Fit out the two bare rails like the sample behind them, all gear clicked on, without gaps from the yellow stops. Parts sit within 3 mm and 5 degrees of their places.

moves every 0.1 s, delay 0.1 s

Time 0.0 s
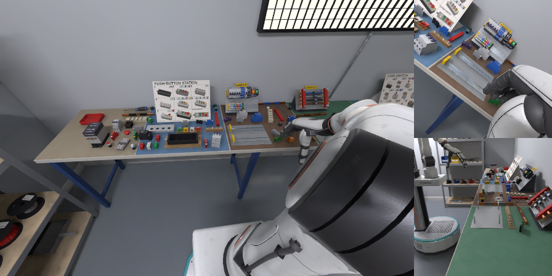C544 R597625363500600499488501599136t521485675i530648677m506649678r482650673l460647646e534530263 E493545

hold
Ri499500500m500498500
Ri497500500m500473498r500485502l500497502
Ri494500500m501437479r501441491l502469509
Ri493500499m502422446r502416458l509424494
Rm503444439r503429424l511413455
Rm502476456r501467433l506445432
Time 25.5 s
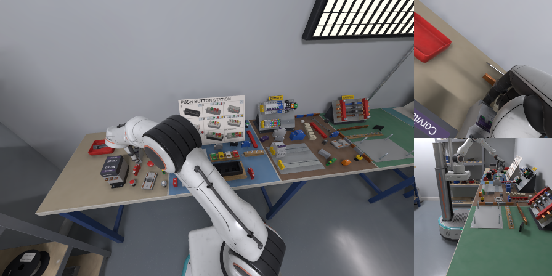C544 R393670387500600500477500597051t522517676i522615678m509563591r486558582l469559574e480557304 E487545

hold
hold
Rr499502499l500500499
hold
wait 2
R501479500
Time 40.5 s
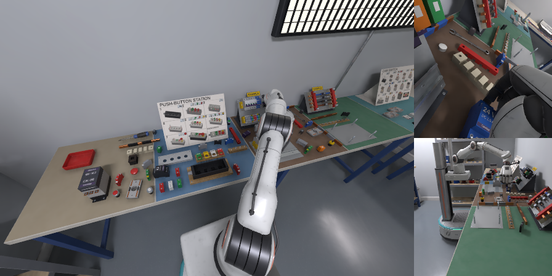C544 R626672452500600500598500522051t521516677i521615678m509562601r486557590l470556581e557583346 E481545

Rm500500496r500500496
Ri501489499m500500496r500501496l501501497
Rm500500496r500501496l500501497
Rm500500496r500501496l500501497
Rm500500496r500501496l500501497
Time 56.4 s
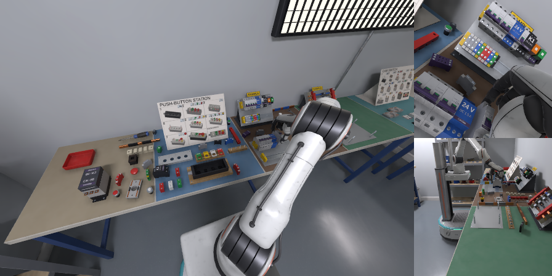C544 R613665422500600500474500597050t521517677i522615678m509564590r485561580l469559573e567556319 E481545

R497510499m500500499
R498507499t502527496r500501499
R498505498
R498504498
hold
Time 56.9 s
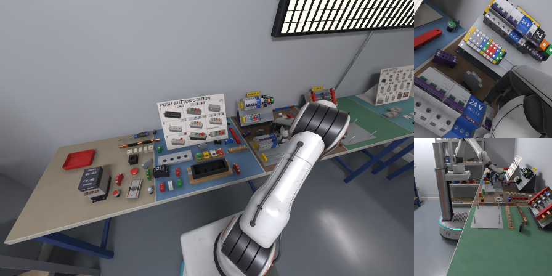C544 R612670421499600499474500597050t521518676i521614678m509563589r486561580l469559572e568558320 E481545

R498503499
R498503499500500500500
hold
R498502498t503533495i504468495
R498500498t504550489i506453488m500500501r500500501
R498499499t504554486i506448485r499500500
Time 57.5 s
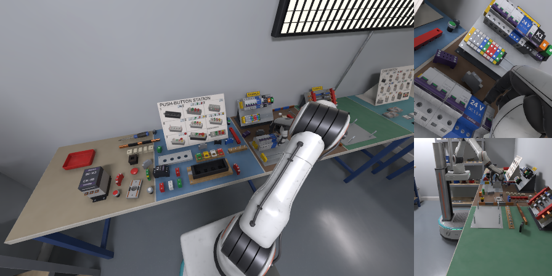C544 R612670422499600500474500597050t521518676i521614678m509563589r486561580l469559572e568558320 E481545

R498504499t504555486i506447485
R498510499m500501499r500500499
R499514499
R498517499
R498518499
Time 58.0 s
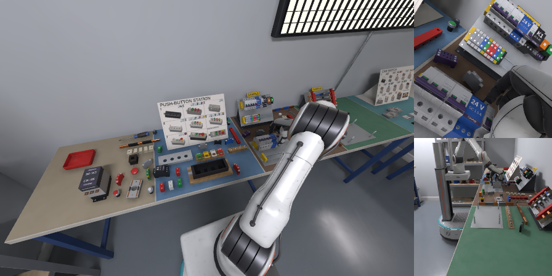C544 R612671422500600500474500597050t521518677i520614678m509564589r486561580l469559572e568558321 E481545

R498519499
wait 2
R499510499
R499501499
R499496500
R499492500
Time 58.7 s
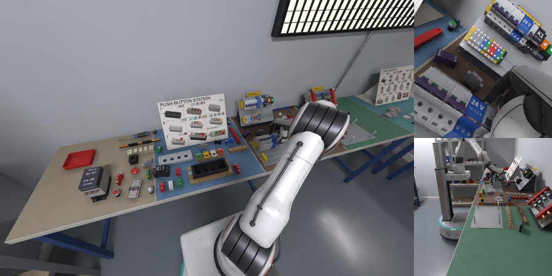C544 R612670421500600499474501597049t521518677i520614678m509564589r486561580l469559572e568558321 E481545

R500491500
hold
hold
R499493499t502529496i503472496l500500499
R499494499t500501500i499500500l500500501
Rt500499500i500501500l500500501
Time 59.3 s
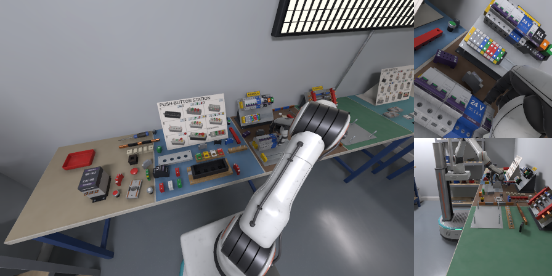C544 R612670421499600499474501597050t521518677i520614678m509564589r486561580l469559572e567558320 E481545

Rt500499500i500501500l501500500
R500498499t500499500i500502500
R499500499t500499500i500503500
R499495499t500492499i501508500m500498506r500500504l501498504
R499488499t500493499m500497510r500498505
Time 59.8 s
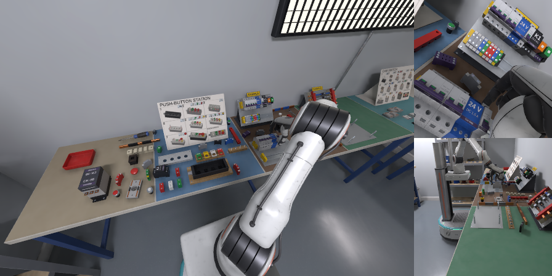C544 R612669422499600500474500597056t521514677i520617678m509564589r486561579l469559572e567557320 E481545

R499481499t500496500i501503500m500498512r500497510l501497508
R499477498t500501500i500499500m500500509l500499505
R499477498500500499500t500503500i500498500m500500506r500500505l500500505
R499479499m500500504r500500503l500500502
R499488499t500502500r500500503l501500502
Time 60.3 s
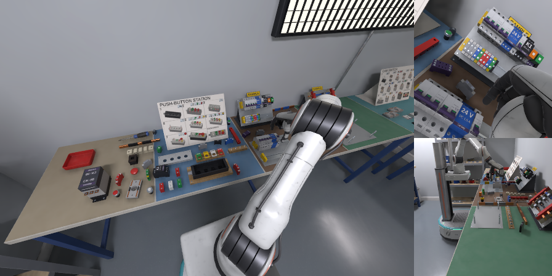C544 R612659421500600500474500597061t521509676i521622678m509562603r486558590l469556581e565554317 E481545

Rl501500502
R499500499r500499502l501500502
hold
Rl500499501
hold
R498495501501505500500t500506500i500494500
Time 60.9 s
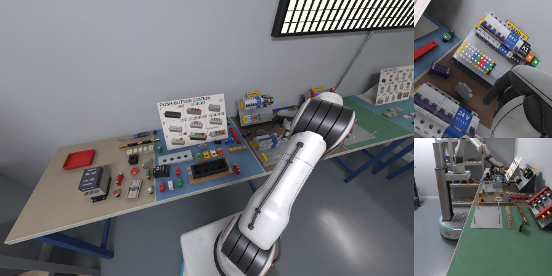C544 R612656421500600500474500597059t521511676i521622678m509562605r486557593l470556584e565553317 E481545

R495488504501514500500t500512500i500488500
R492486506500521500500t500512500i500488500
R491492506500524500500t500506500i501495500
R491498506500525499500t500498500i500499500
R492499506500522499500t500502500i500498500
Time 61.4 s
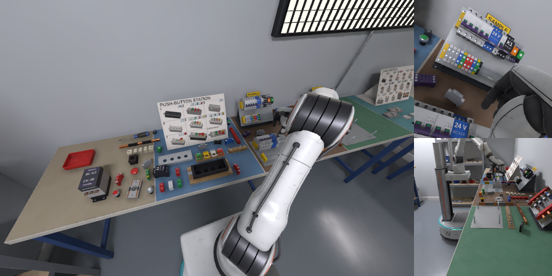C544 R609652424499600500502500600042t522523676i521610678m509562605r486557593l469555584e558548314 E481545

R492498506500519499500t501515498i501484498m500500498r500501498l501500499
R493499505500518499500t500501500i500499500m500500501r500500501l501500500
R493499505500517499500t500499500i500502500m500500501r500500501
R494499504500516499500t499494501l500500501
R494499505500516499500
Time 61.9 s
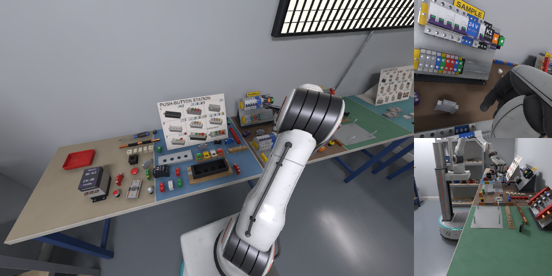C544 R606652427499600500539500592036t522526676i522606678m509562605r486557594l470555584e551545313 E481545

R494499505500517499500
R493499505499517499500
R493499505499519499500
R493499506499522499500
R491499507500524499500
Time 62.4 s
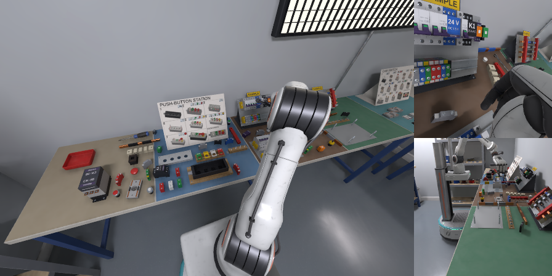C544 R603652431499600500567501574039t521525677i522608678m509562606r486557594l470555585e547545316 E481545

R490499508500527499500
R489499509499532499500
R489499510499534499500
R489501510499532499500
R490508508499527500500
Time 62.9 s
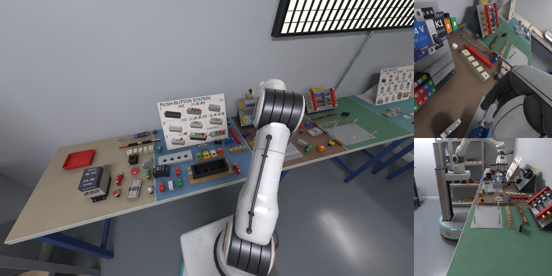C544 R598652436500600501596500527039t521525677i522608678m509562606r486557594l470555585e542552327 E481545

R491513506498522500500
R496510502498512500500
hold
R500499498500500500500
hold
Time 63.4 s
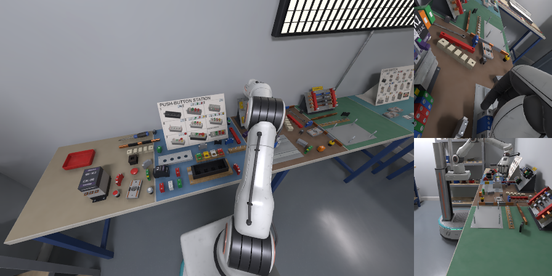C544 R595656439500600500600500495039t521525677i522608678m509562606r486557594l470555585e541563338 E481545

hold
R499512503500499500500
R500525506
R500534505500499500500
R500533503
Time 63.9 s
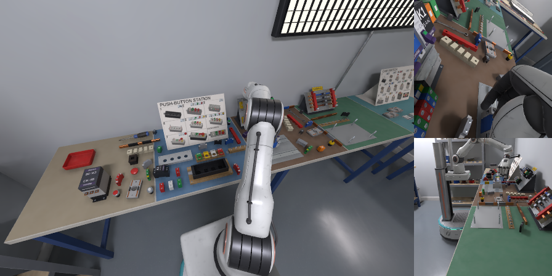C544 R595662440500600500600500496039t521525677i522608678m509562606r486557594l470555585e541566340 E481545

R500529500
R500522499
R500510499
hold
hold
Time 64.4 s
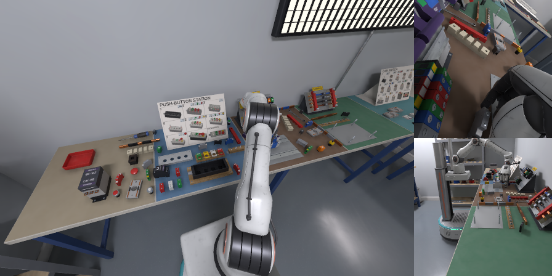C544 R595676441500600500600500496039t521525677i522608678m509562606r486557594l470555585e542571344 E481545

R499499498
hold
Rt500505500i500498500
Rt500507500i500496500
hold
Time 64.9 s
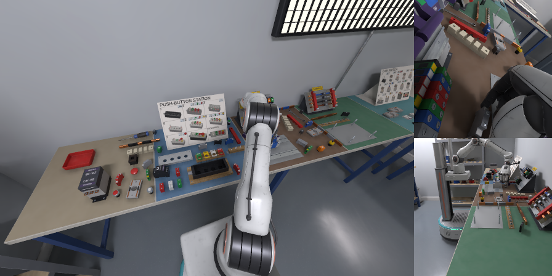C544 R595676441500600500600500496038t521525677i522607678m509562606r486557594l470555585e542571344 E481545

Rt500505500i499496500
Rt501501500i500499500
Rt501505499i501495499m500500498r500500498l500500498
Rt501509499i501491499m500499495r500500496l501500496
Rt500510498i501490499r500500496l501501496
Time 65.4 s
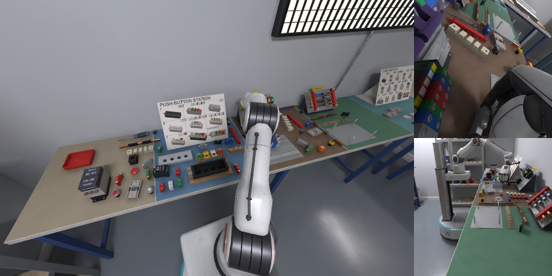C544 R595676441500600500600500496032t522530677i522605678m509562605r486557594l470555584e542571344 E481545

Rt500510498i501490499m500500495r500500496l501501496
Rt500511498i501489498m500500495r500500496l501501496
Rr500500496
Rm500500496r500501496l500501497
Rm500500496r499501496l500501497
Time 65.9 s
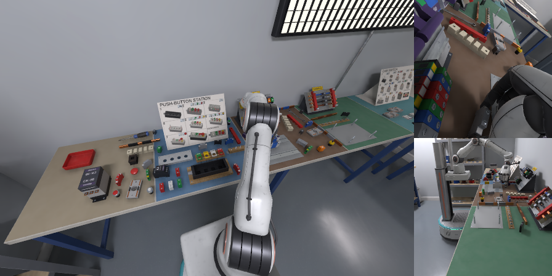C544 R595676441500600500600500496029t521532676i522604678m509561597r486557587l470557578e542571344 E481545

R500496499
R500481499m500500496r499501496l500501497
R500463499500499500500
R500449498500495500500m500501497r500502497l500501498
R500448495500490500500
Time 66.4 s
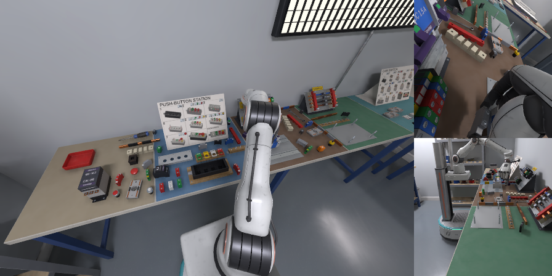C544 R595667441500600500600500497030t521532676i521604678m509561591r486558581l469558574e542568341 E481545

R502460493500481500500m500502499r500502499l500501499
R503477491500473500500
R503491489500470500500m500502499r499502499
R503496489500470500500
R503499490500470500500
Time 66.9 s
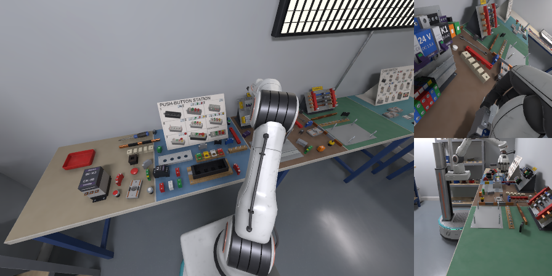C544 R596650438500600499593500536031t521532676i521604678m509564589r486560580l469560572e542552327 E481545

R503500490501470501500
R503499490501474501500
R504499491501477501500
R503499493501479501500
R503500493501481501500
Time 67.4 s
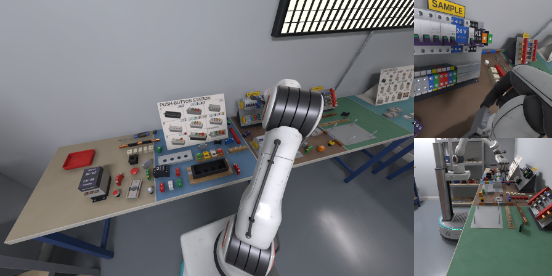C544 R598650433500600499563501578031t521532676i521604678m509564589r485561579l469560572e545545316 E481545

R502499494501482501500
R502499493501482501500
R502499493501483501500
R502500494500482501500
R502500494500482501500
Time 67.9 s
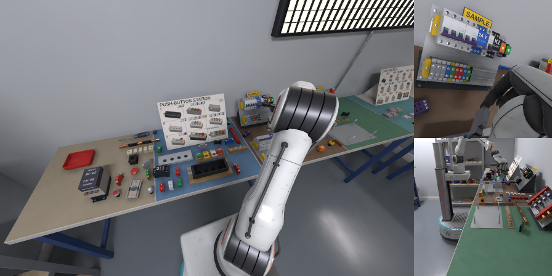C544 R599650430501600500532500595031t521532676i521604678m509564589r485561579l469560572e549544313 E481545

R502500493500481501500
R502499492500477501500
R502499493501475501500
R502500493501477501500
R502500493500482502500
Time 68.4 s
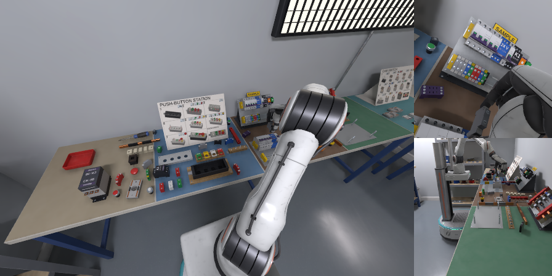C544 R600650427501600500491500600031t521532676i521604678m509564589r485561579l469560572e555547314 E481545

R500500496500490502500
R500500498500497501500
hold
hold
hold
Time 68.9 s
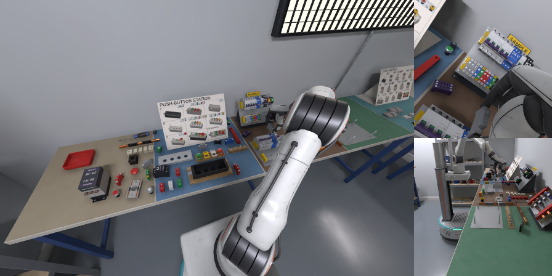C544 R601650425500600500474500597031t521532676i521604678m509564589r485561579l469560572e559549315 E481545

hold
B496502500
B487507500
B473515500
B461522500
B454526500
